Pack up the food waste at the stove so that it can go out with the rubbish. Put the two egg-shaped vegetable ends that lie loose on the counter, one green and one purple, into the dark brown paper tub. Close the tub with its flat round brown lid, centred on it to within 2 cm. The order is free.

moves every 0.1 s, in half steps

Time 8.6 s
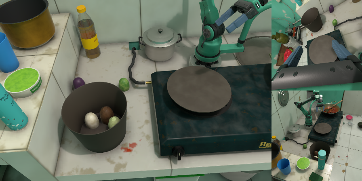C549 R562593389424560475495533594076

hold
R478510500505502498500
R447526499515504495500
R421538499520504493500
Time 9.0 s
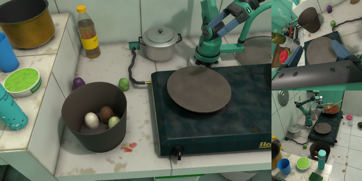C549 R554597389425564481497526597076

R407548502519502490500
R405552506516500491500
R404556510514500491500
R404560514512500492500
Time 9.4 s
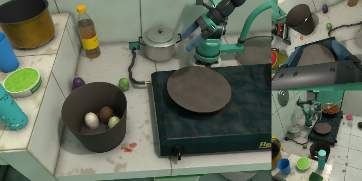C549 R533609390430571490500514599076

R409562518510502491500
R414566522510504491500
R415570525513504490500
R417572526513506488500
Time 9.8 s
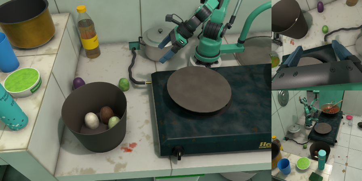C549 R514623395436577498504506600076

R421574527514510486500
R425576529513512484500
R425578529509512482500
R426580525507512481500
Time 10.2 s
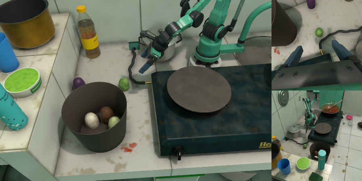C549 R498640401446584509512497599076

R429582522505512482500
R442574516502510488500
R459558512500506494500
R476534508500504496500
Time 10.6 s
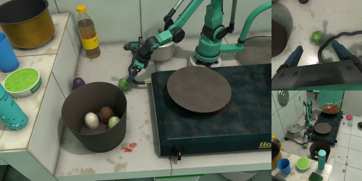C549 R486654405454587514518494598076

hold
R498502499500500500500
hold
R500500500
hold
R497506501
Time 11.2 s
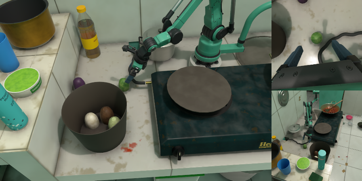C549 R486655405454588514518494598076

R488528504500498500500
R476550508502494501500
R473558509
R473554509500498500500
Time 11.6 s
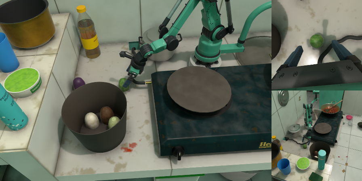C549 R481664406453587513516493599076

R480540507
R485530505
R488524504
R489520502501498498460
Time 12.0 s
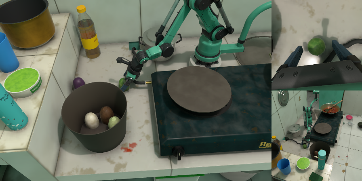C549 R478671408453587513515493599076

R493512502501498498460
R497504501500500500460
R500502500500500500460
R500500500500500500460
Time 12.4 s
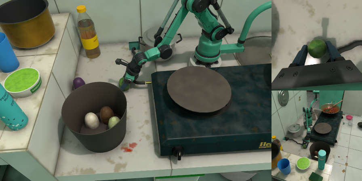C549 R477673408454588513515493599047

R500500500500500500490
R500500500500500500490
R500500500500500500490
R500500500500500500490
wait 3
R499466491497500501500
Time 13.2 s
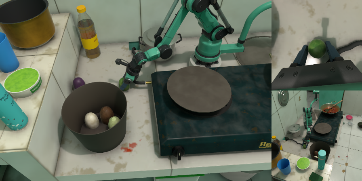C549 R477672408454588513515493599045

R496430481496498500500
R489410472494498500500
R481406467493498502500
R475402460491496501500
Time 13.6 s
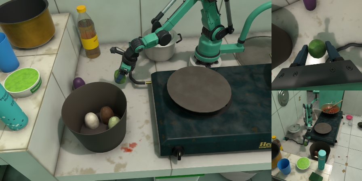C549 R474652401453588508513498599045

R470406456489496500500
R465410452489496502500
R461414446486496503500
R459422435481494504500
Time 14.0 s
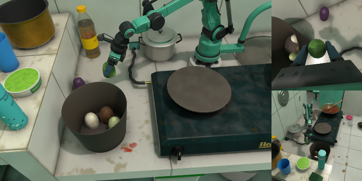C549 R466633390453588498510508599045

R460434427479494505500
R461454412476494506500
R466472399474492505500
R471488392472492506500
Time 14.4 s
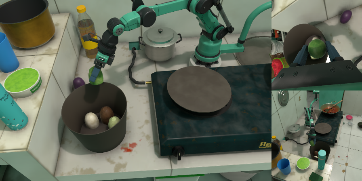C549 R458624370451585480504526597045

R478502397472494506500
R484508414477494504500
R490508438482496502500
R494506466
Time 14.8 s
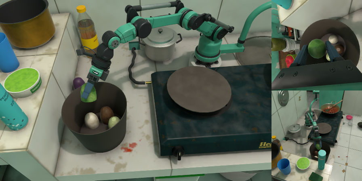C549 R455625355450580466501539592045

hold
hold
hold
R501516496506490500500
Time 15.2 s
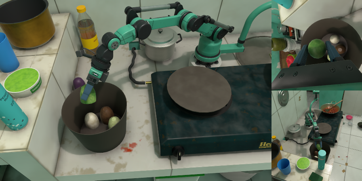C549 R455626354450579465500540592045

R505532493513480501500
R506544490514474501500
R509550488518470503500
R510556487520468504500
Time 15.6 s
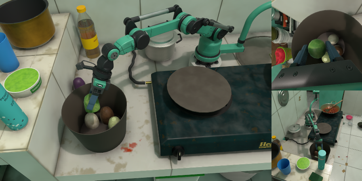C549 R457635351455583466480528594045

R510562487519470501500
R511574483519468501500
R512580481519470501500
R512586479516474502500
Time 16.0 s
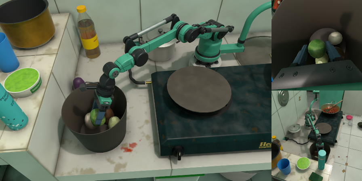C549 R459652347462587469459514590045

R512588479512480502500
R510572485508488501500
R509552488504494500500
R506536490
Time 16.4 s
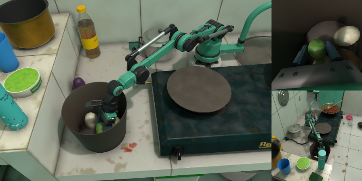C549 R461667344464588470451510587045

R503528493500498500513
R501516496
hold
hold
